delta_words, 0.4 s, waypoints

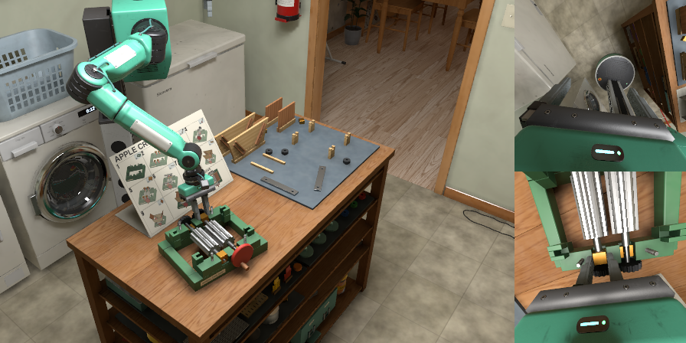R -184 1053 1252, 14 98 -17, -77 0 -63, 26. L -230 709 2302, -1 100 0, 22 0 -98, 110. Base. Camera 1138, 0 58 82, 100 0 0

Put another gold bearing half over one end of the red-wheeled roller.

R down 1 tipaway 1 open 10 L right 0 tipaway 0 B500500500
